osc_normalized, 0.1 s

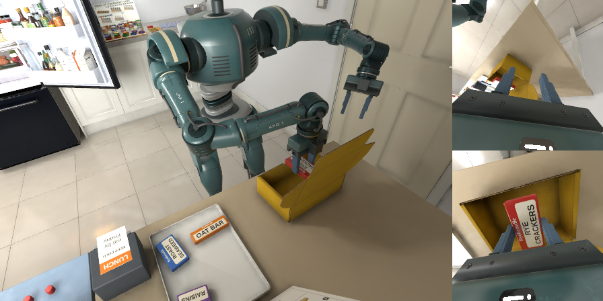R 455 14 969, -1 0 -100, 2 100 0, 54. L 406 289 1029, 18 -49 -86, 87 48 -9, 51. Base. Camera 836 -453 1513, -69 36 -63, 52 85 -8

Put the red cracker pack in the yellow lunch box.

[0.001, 0.058, -0.095, -0.002, -0.011, 0.006, 0.11, 0.000, 0.000, 0.000, 0.000, 0.000, 0.000, 0.08, 0.000, 0.000, 0.000]
